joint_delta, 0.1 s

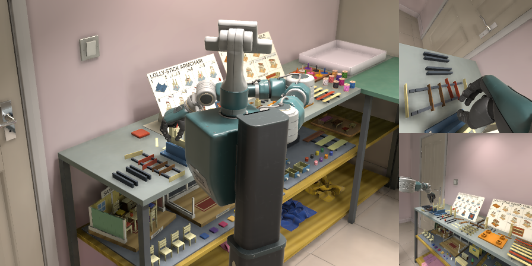R joints 86 49 -92 111 71 -45 4, 544 -47 118, 21 -3 -98, 48 87 8, 14, tips 15 32 125, 23 61 126, 6 61 126, -10 40 66, -21 39 60. Torso joints 666. Base. Camera -1165 732 1037, 80 -42 -43, -46 -89 1

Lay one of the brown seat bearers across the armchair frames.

R494484490528396473684500t500500500i500500500m500500500r500500500l501500500 T495
